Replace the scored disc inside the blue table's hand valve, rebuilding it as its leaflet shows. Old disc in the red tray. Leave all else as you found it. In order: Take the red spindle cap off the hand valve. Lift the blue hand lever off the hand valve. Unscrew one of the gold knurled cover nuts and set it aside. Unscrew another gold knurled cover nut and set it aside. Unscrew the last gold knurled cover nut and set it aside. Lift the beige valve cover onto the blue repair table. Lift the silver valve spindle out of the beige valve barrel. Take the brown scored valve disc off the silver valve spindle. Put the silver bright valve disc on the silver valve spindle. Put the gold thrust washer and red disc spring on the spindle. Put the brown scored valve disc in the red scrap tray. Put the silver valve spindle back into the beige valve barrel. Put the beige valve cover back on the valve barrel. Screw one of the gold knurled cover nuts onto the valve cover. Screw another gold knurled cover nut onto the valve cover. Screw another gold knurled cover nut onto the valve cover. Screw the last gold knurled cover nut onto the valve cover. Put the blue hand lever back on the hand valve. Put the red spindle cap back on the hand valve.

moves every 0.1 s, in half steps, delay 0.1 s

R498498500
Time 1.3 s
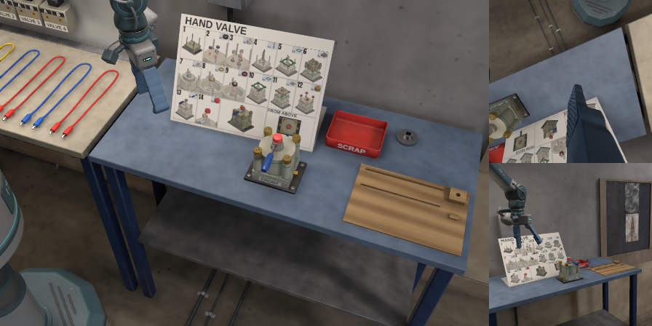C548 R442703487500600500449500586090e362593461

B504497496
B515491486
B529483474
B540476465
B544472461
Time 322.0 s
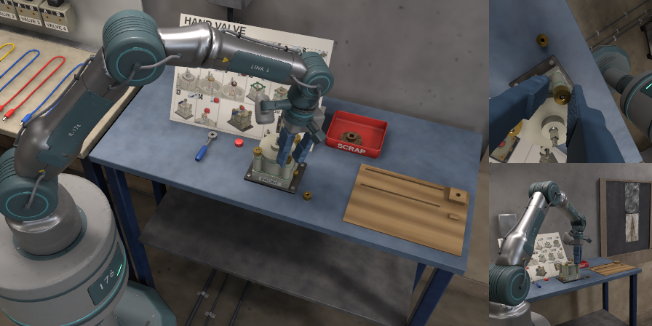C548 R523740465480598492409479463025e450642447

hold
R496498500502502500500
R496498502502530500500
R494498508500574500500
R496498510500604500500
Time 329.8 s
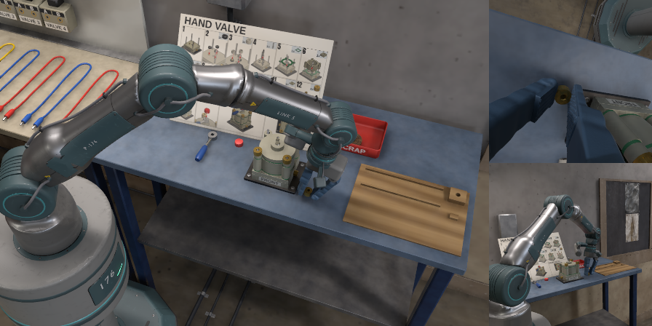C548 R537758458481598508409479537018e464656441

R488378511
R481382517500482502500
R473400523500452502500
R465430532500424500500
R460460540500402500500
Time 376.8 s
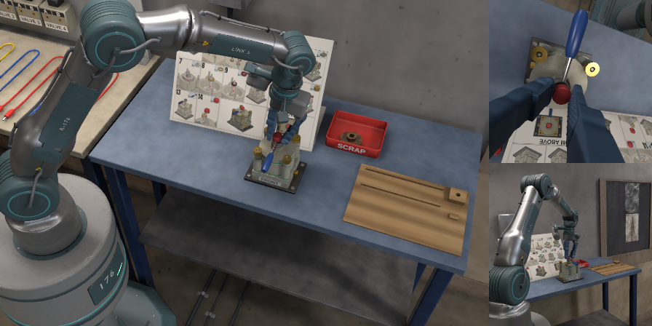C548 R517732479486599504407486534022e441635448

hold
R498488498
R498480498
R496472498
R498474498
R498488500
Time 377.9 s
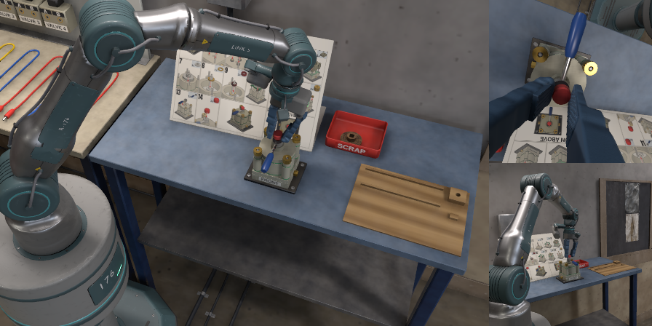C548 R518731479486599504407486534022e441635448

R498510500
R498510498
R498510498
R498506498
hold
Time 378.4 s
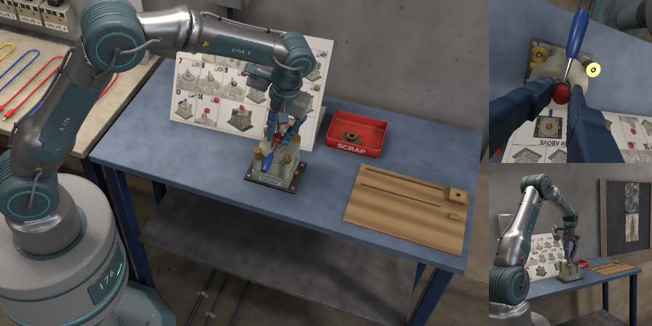C548 R518733479487599504407486534022e441636448

hold
R496496498
R496488498
hold
hold
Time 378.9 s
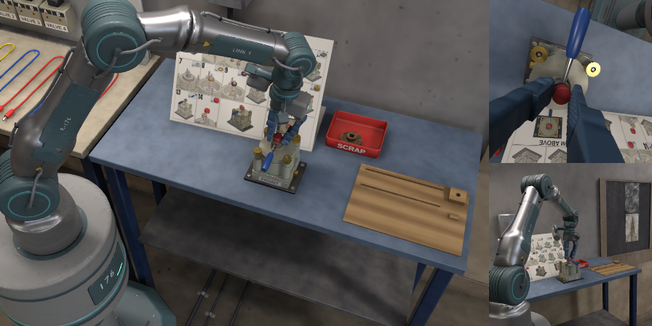C548 R518733479486599504407485534022e441636448

hold
R496488496500500498528
hold
hold
hold
R500496500
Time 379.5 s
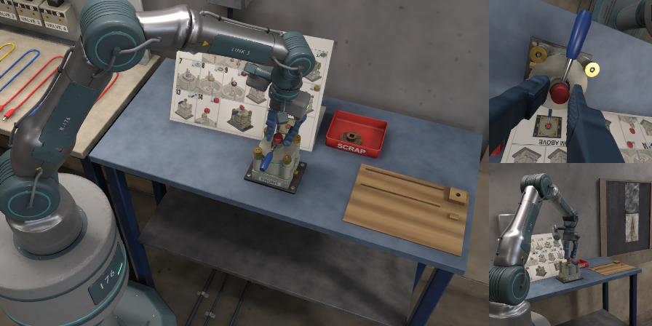C548 R517732479487599504407486534039e440635448

hold
R498500500
R494500498
R494494498
R494478500
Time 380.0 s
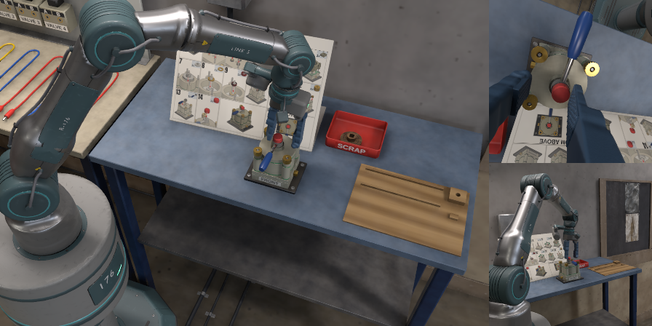C548 R517732479487599504407486534050e441635448

R494456498500504500500
R488428495500510496500
R477412487498516494500
R459406474496518492500
R440416461496520492500
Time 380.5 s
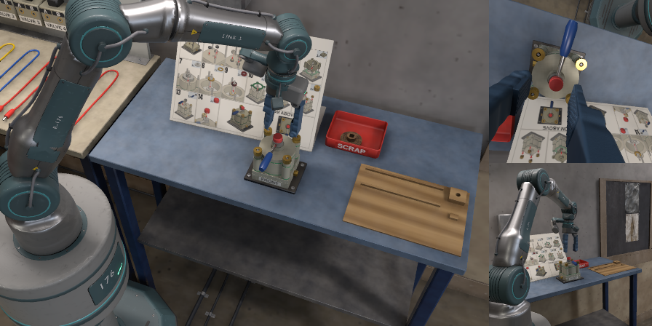C548 R515719478489599504409488540050e434630446

R423432450496522492500
R413450444496522494500
R407466440496520494500
R409478442496518494500
R417488448496518496500
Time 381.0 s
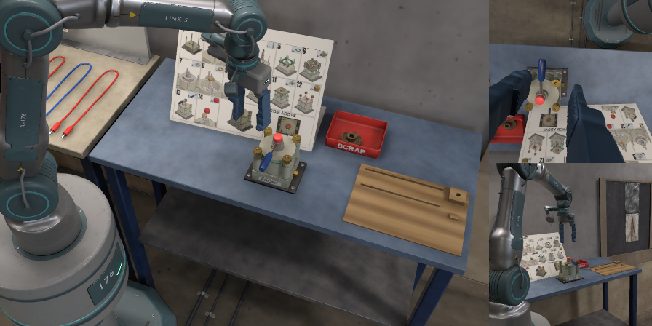C548 R496704466497600502418497557050e408619437

R436494459496514498500
R467498478
hold
R500500500
hold
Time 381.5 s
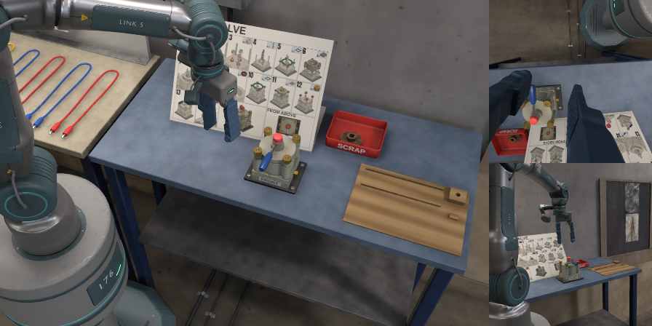C548 R483702457500600500424500565050e394616432

hold
hold
hold
hold
hold
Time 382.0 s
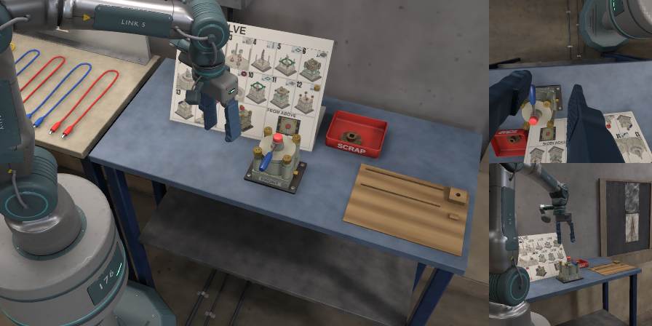C548 R483702457500600500424500565050e394616432

hold
hold
hold
hold
hold
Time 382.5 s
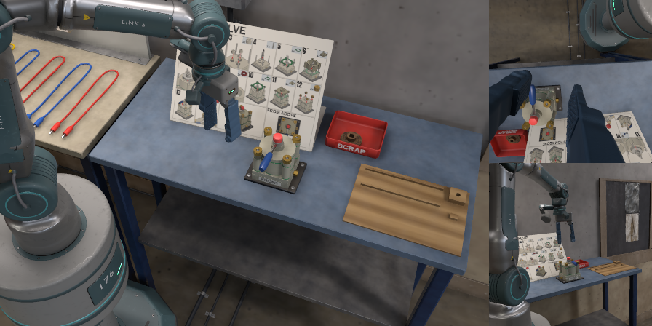C548 R483702457500600500424500565050e394616432

done
